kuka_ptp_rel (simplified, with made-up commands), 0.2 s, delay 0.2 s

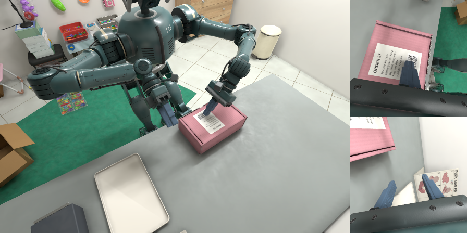R joints 113 54 -101 130 -132 77 -6, 510 -191 173, 84 -3 -55, 55 -2 84, 60. L joints 92 26 -85 84 -68 67 -36, 507 -15 100, -2 -58 -82, -100 2 1, 0. Torso joints 248. Base. Camera 807 -372 661, -51 34 -79, 57 82 -2

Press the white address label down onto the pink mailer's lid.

R: PTP_REL {A1 -0.05, A2 0.00, A3 -0.03, A4 -0.08, A5 -0.02, A6 -0.08, A7 -0.03}
L: PTP_REL {A1 -0.72, A2 -0.03, A3 -0.33, A4 0.17, A5 -0.54, A6 -0.67, A7 -0.11}
L: GRIP(0.3)
